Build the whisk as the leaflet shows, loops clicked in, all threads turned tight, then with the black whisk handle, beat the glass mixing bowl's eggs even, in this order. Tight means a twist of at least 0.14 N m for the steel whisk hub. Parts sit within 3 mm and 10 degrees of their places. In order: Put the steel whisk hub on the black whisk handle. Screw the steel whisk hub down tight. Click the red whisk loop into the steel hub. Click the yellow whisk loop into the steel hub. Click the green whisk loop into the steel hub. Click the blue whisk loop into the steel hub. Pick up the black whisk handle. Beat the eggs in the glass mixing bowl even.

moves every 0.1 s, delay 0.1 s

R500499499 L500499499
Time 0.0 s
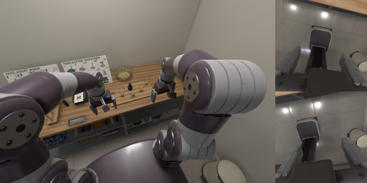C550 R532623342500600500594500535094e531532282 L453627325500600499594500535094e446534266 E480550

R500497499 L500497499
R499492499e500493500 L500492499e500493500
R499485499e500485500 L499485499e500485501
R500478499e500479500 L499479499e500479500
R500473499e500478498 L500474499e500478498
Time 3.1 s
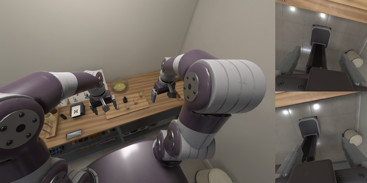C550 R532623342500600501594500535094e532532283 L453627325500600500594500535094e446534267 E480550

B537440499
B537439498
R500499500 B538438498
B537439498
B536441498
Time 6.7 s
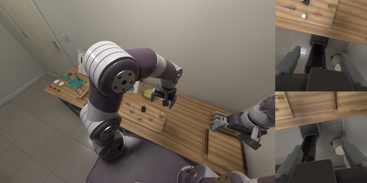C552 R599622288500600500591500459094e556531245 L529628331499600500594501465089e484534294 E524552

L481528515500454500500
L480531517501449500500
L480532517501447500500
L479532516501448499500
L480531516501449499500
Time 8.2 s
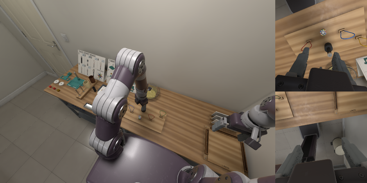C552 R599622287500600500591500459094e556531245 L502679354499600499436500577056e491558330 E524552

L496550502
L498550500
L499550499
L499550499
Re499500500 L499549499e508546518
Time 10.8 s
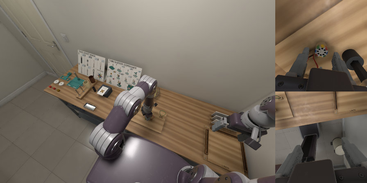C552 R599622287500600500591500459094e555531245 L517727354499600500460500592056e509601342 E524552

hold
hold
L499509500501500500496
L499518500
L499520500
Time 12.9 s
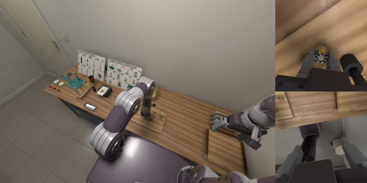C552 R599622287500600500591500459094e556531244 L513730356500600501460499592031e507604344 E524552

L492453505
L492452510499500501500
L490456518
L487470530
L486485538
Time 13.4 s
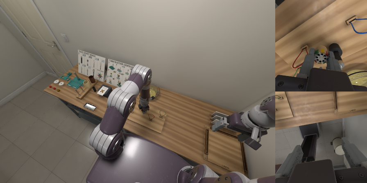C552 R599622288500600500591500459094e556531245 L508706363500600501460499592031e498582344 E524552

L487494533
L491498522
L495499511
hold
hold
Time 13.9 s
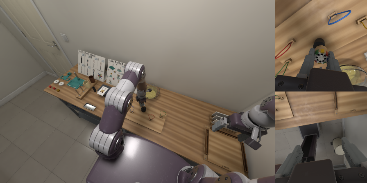C552 R599622287500600500591500459094e556531244 L503704375500600500460500592031e493583347 E524552

hold
L509498502
L518497504
L520498505
L516500503
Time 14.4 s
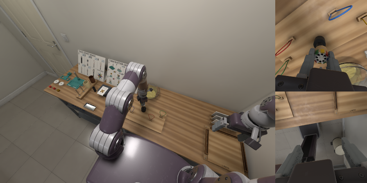C552 R599622287500600500591500459094e556531244 L508703377500600500460500592031e497584346 E524552

L509504501
L503506500
L499508499
L499508500
hold
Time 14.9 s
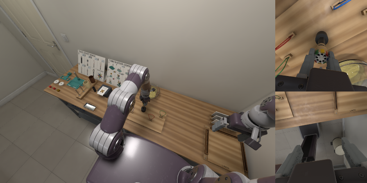C552 R599622287500600500591500459094e556531244 L511706378500600500460500592031e498587347 E524552

hold
L499501498
hold
L499501498500500500516
hold
hold
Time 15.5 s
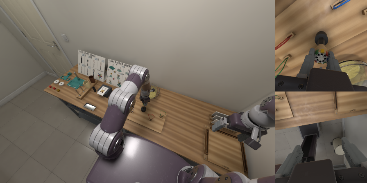C552 R599622287500600500591500459094e556531245 L511707378500600501460499592045e498588347 E524552

hold
L499499499
L499502499
L498504499500500499460
L498503499500500499460
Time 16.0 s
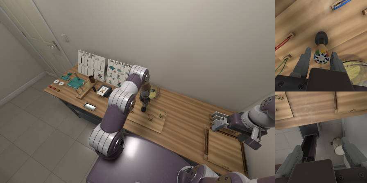C552 R599622287500600500591500459094e556531244 L511708378500600500460500592047e498589347 E524552

L499500500500500500465
hold
L500500499
L499501499
hold
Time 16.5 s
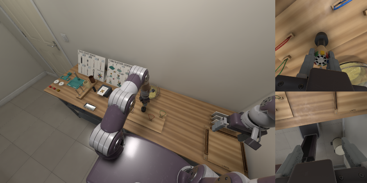C552 R599622287500600500591500459094e556531244 L511708378500600500460500592031e498590348 E524552

hold
L500502499500523500500
L500502499500545500500
L499502499500555500500
L499502499501556500500
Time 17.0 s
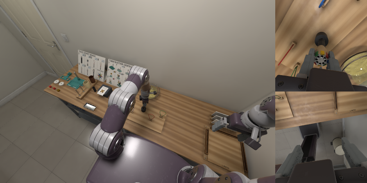C552 R599622288500600500591500459094e556531245 L511708378500600500510500600031e498590348 E524552

L499502499501557500500
L500502500500556500500
L500502500500556500500
L499502500501556499500
L499501499501556499500
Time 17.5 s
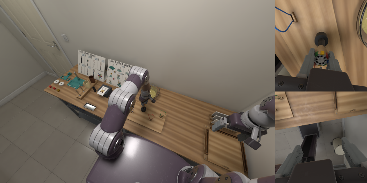C552 R599622288500600500591500459094e556531245 L511708378500600499590500544031e498590348 E524552

Re500501500 L500501500501557500500e502500503
L500501500500557500500
L500501499500557500500
L500502499501557500500
L500502499501556500500
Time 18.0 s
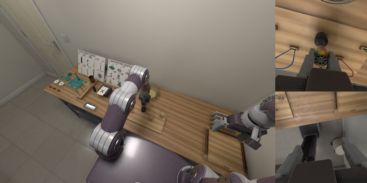C552 R599622288500600500591500459094e556531245 L511708378499600500584500446031e499590348 E524552

L500501499500556500500
L500501499500556500500
L500501499500556500500
L500502499500557500500
L501501499500557500500
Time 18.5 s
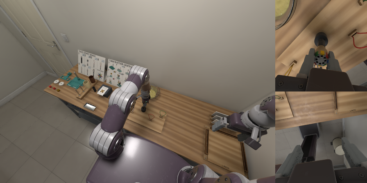C552 R599622287500600500591500459094e556531245 L511708378499600500498500400031e499590348 E524552

L501501499500556499500
L500501499500557499500
L500502498500556499500
L500502498500556500500
L500501498501556500500
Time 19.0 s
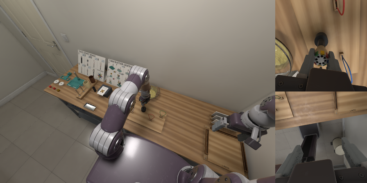C552 R599622287500600500591500459094e556531245 L511709378499600500420499440031e498590348 E524552

L500501498500556500500
L500501499500552500500
L500501498500533499500
L500501498500514499500
hold
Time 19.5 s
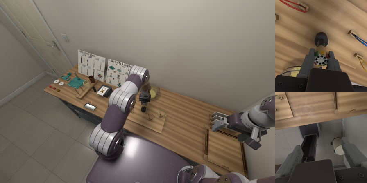C552 R599622287500600500591500459094e556531244 L511709378499600500401499516031e499590348 E524552

hold
L500501499500500499511
hold
hold
hold
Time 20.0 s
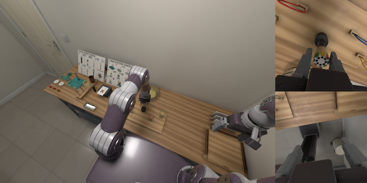C552 R599622287500600500591500459094e556531244 L511709378500600500401500516042e498590348 E524552

L499499498500496500500
L499499498500477500500
L499500499500457500500
L500500500500445500500
L500499499500443500500
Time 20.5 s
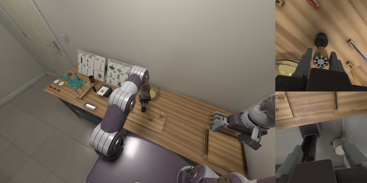C552 R599622287500600500591500459094e556531244 L511709378500600500406500465042e498590348 E524552

L500499499500443500500
L499499499500443500500
L499499499500443500500
L499499499500443500500
L500499499500444500500
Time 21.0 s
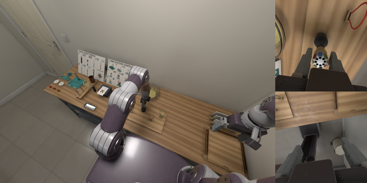C552 R599622287500600500591500459094e556531244 L511709378499600500484500401042e498590347 E524552

L500499499500444499500
L499499499500443499500
L499499499500443500500
L500499499500444500500
L500499499500443500500
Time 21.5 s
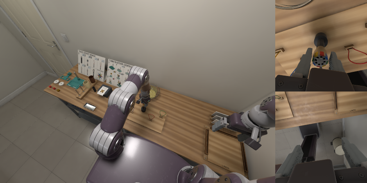C552 R599622287500600500591500459094e556531244 L511709378500600500577500436042e498590347 E524552

Re501501501 L499499500500443499500e501499504
L499499500500443499500
L499500499500444499500
L500500499500444500500
L500499499499444500500
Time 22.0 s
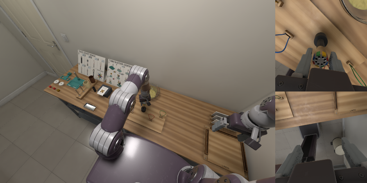C552 R599622287500600500591500459094e556531244 L511709378500600500597500523042e498590348 E524552

L499499498500443499500
L499499499500443499500
L499499499500447500500
L500499500500466500500
L500499500500488500500
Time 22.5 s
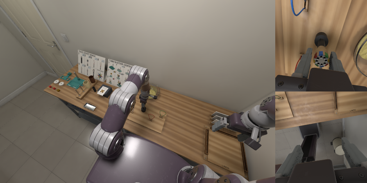C552 R599622287500600500591500459094e556531244 L511709378500600500532500595042e498590348 E524552

L500499499500498500500
L499499499500500500460
L499500499500500500460
L499500499500500500490
L499500499501500500490
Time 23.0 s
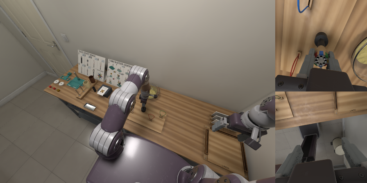C552 R599622287500600500591500459094e556531244 L511709378500600500530500595031e498590348 E524552

L500500499501504500490
L500500499500524500500
L499500500500544500500
L499500500500554500500
L500500500500557500500
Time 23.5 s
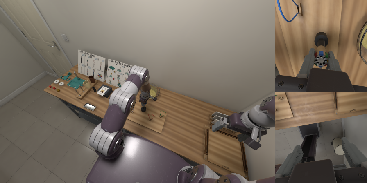C552 R599622287500600500591500459094e556531244 L511709378500600499573500568031e498590348 E524552

L500500499501558500500
L500500499501556499500
L500500500500557499500
L500500500500557500500
L501500500501557499500
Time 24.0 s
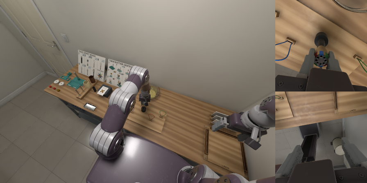C552 R599622287500600500591500459094e556531245 L511709378500600499598500480031e499590348 E524552

L501500500501557499500
L501500500500558499500
L501500499500557499500
L501500499500557499500
L501500499500558500500
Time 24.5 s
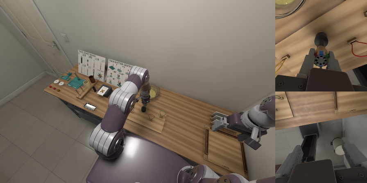C552 R599622287500600500591500459094e556531244 L511709378499600499522500402031e499590348 E524552

L501500499500556500500
L501500498500557499500
L501500498500556499500
L501500498500557499500
L501500498500556500500
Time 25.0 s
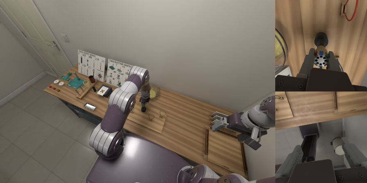C552 R599622287500600500591500459094e556531244 L511709378499600500435499424031e499590348 E524552

L500500498500556500500
L500500498500556499500
L500500498500553499500
L500500498500534500500
L500500498500514500500
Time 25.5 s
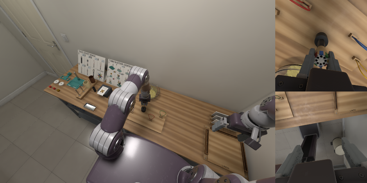C552 R599622287500600500591500459094e556531244 L511709378499600500401499512031e498590347 E524552

hold
hold
L500500498500500499511
hold
hold
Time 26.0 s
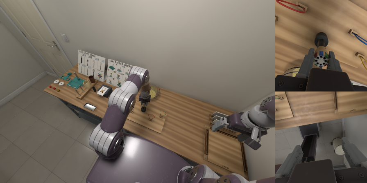C552 R599622287500600500591500459094e556531244 L511710378500600501402500517042e498590347 E524552

L500498500500499500500
L499498500500495500500
L499499500500477500500
L499499499500456500500
L500499499500446500500
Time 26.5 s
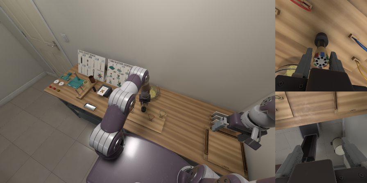C552 R599622287500600500591500459094e556531244 L511709378500600500401500484042e498590347 E524552

L500499499500444499500
Re501501501 L500499499500443499500e501499504
L499499499500443500500
L499500499499443500500
L499500499499444500500
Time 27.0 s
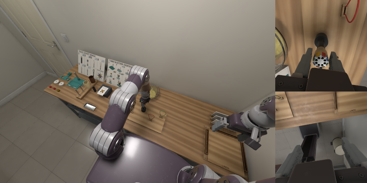C552 R599622287500600500591500459094e556532244 L511709378500600500463500407042e499590348 E524552

L499499499500443500500
L500499499500443500500
L500499499500443500500
L499499499500444500500
L499499499500444499500
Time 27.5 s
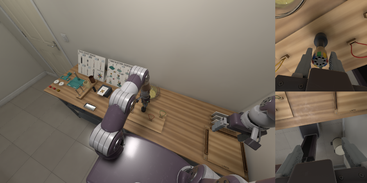C552 R599622287500600500591500459094e556532244 L511709378499600500553500415042e499590348 E524552

L500500499500443499500
L500499499500442500500
L499499499500444500500
L499499499500443500500
L500499500500443499500
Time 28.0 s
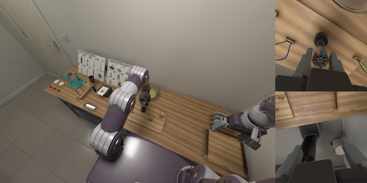C552 R599622287500600500591500459094e556532244 L511710378500600500599500514042e498590348 E524552

L500499500500444499500
L499499499500444500500
L499499499500443500500
L500499499500447500500
L500499499500466500500
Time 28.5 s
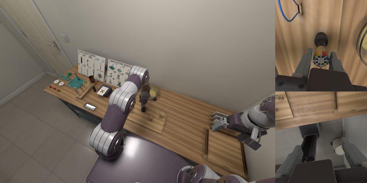C552 R599622287500600500591500459094e556532244 L511709378500600500549500587042e498590348 E524552

hold
hold
L499499499500500499460
L499499499500500499460
L499500499500500500464
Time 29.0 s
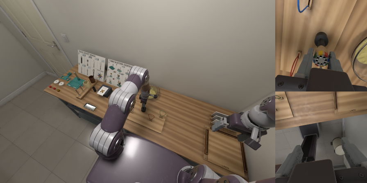C552 R599622287500600500591500459094e556532244 L511709378501600500530500595031e498590348 E524552

hold
L499500499501504500500
L499500499501523500500
L499500500500544500500
L499500500500555501500
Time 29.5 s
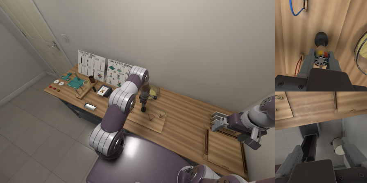C552 R599622287500600500591500459094e556532244 L511709378501600500559500581031e498590348 E524552

L499500500501557500500
L500500500501557500500
L500500500501557500500
L500500500501557500500
L500500500501556499500
